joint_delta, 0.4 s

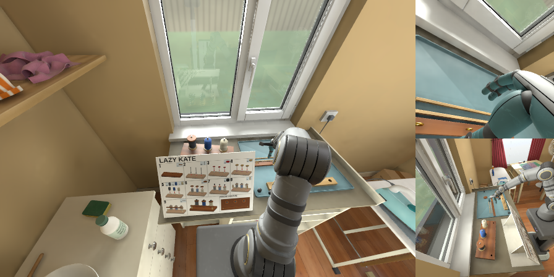R joints 17 24 -13 106 18 14 -15, 507 -227 126, 0 0 -100, 87 -49 0, 67, tips 12 -1 104, 18 78 105, 3 79 105. Torso joints 588. Base. Camera 22 153 717, 72 -5 -69, -6 -100 0

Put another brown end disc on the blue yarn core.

R655587523413542500449499t500500500i500499500m500499500 B500500500
